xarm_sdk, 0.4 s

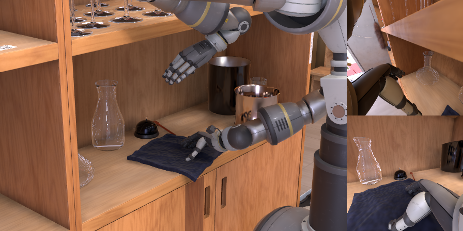R 523 50 18, 59 47 -66, 74 -65 19, 80, tips 17 -3 103, 18 89 104, 3 90 105, -13 94 101, -24 84 87. L 427 194 316, 53 0 -85, -6 -100 -4, 81, tips 13 10 103, 18 -89 104, 3 -89 105, -11 -90 102, -24 -88 86. Camera -532 1321 718, 62 -71 -33, -75 -66 0
right.set_servo_cartesian([523.0, 50.4, 17.9, 163.7, -46.6, 60.7])
right.set_gripper_position(842)
right.move_thumb(16.5, -3.1, 103.5)
right.move_index(17.7, 89.0, 104.3)
right.move_middle(3.3, 89.7, 105.3)
right.move_ring(-13.4, 94.3, 100.7)
right.move_little(-24.2, 83.6, 87.2)
left.set_servo_cartesian([427.4, 194.4, 315.6, -177.3, -31.8, -5.1])
left.set_gripper_position(850)
left.move_thumb(12.6, 10.3, 103.3)
left.move_index(17.8, -89.0, 104.3)
left.move_middle(3.3, -89.5, 105.3)
left.move_ring(-10.6, -90.1, 102.1)
left.move_little(-23.6, -87.9, 85.8)

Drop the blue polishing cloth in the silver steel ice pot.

right.set_servo_cartesian([534.9, 122.2, 12.1, 164.9, -46.9, 60.1])
right.set_gripper_position(850)
right.move_thumb(10.2, -5.8, 103.0)
right.move_middle(3.3, 89.6, 105.3)
right.move_ring(-11.8, 86.1, 102.9)
right.move_little(-26.1, 75.4, 90.6)
left.set_servo_cartesian([428.6, 195.0, 315.1, -177.3, -31.7, -5.1])
